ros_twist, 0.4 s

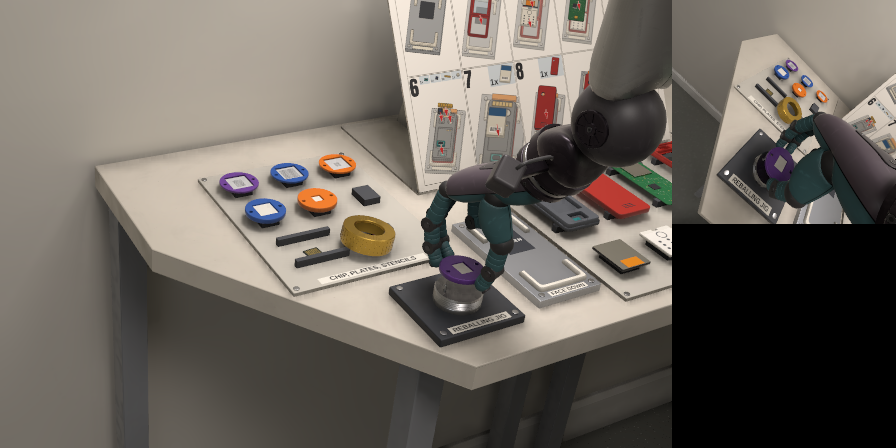R 425 120 52, 1 2 -100, 98 21 2, 40, tips 15 19 124, 24 74 125, 6 74 126, -10 42 56, -22 42 51. Base. Camera -221 682 608, 72 -46 -53, -49 -87 9

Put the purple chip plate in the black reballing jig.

twist: {linear: {x: -0.001, y: 0.001, z: -0.010}, angular: {x: -0.02, y: -0.01, z: -0.04}}
gripper: {position: 0.025}
thumb: {thumb_x: 0.003, thumb_y: 0.000, thumb_z: 0.000}
index: {index_x: 0.000, index_y: 0.000, index_z: 0.000}
middle: {middle_x: 0.000, middle_y: 0.000, middle_z: 0.000}
ring: {ring_x: -0.001, ring_y: 0.003, ring_z: -0.001}
little: {little_x: 0.000, little_y: 0.000, little_z: 0.000}
cmd_vel: {linear: {x: 0.000, y: 0.000}, angular: {z: 0.000}}
